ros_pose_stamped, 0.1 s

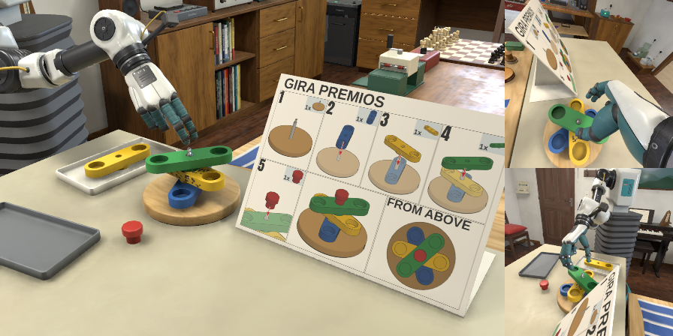R 610 -408 165, 36 19 -91, 50 -87 1, 66, tips 15 6 124, 24 87 125, 7 88 125, -10 40 66, -21 39 60. Base. Camera 885 -1312 544, -14 89 -44, 99 15 0
pose: {position: {x: 0.6097, y: -0.4078, z: 0.1650}, orientation: {x: -0.945, y: -0.255, z: -0.201, w: 0.047}}
gripper: {position: 0.0659}
thumb: {thumb_x: 0.0153, thumb_y: 0.0065, thumb_z: 0.1244}
index: {index_x: 0.0242, index_y: 0.0871, index_z: 0.1251}
middle: {middle_x: 0.0065, middle_y: 0.0876, middle_z: 0.1248}
ring: {ring_x: -0.0101, ring_y: 0.0399, ring_z: 0.0659}
little: {little_x: -0.0213, little_y: 0.0393, little_z: 0.0596}
base: {forward: 0.0000, left: 0.0000, turn_left: 0.000}

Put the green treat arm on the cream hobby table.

pose: {position: {x: 0.6140, y: -0.3980, z: 0.1523}, orientation: {x: -0.946, y: -0.227, z: -0.225, w: 0.053}}
gripper: {position: 0.0660}
thumb: {thumb_x: 0.0154, thumb_y: 0.0062, thumb_z: 0.1244}
index: {index_x: 0.0242, index_y: 0.0873, index_z: 0.1250}
middle: {middle_x: 0.0065, middle_y: 0.0878, middle_z: 0.1248}
ring: {ring_x: -0.0102, ring_y: 0.0398, ring_z: 0.0659}
little: {little_x: -0.0216, little_y: 0.0393, little_z: 0.0589}
base: {forward: 0.0001, left: -0.0001, turn_left: 0.000}
